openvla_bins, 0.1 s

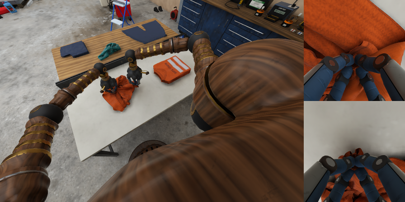R -141 -167 931, 0 49 87, -83 49 -27, 4, tips 0 -10 179, 12 0 179, -1 14 179, -15 2 179. L -371 -95 972, 0 49 87, -83 48 -28, 7, tips 0 13 180, 12 0 182, 1 -14 181, -14 0 181. Base. Head -34 60. Camera 838, 0 -49 -87

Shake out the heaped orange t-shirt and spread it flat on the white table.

128 125 125 128 128 128 0 128 128 128 128 128 128 128 128 128 128 128 128 126 126 118 128 128 128 0 128 128 128 128 128 128 128 128 128 128 128 128 128 128 128 128 128
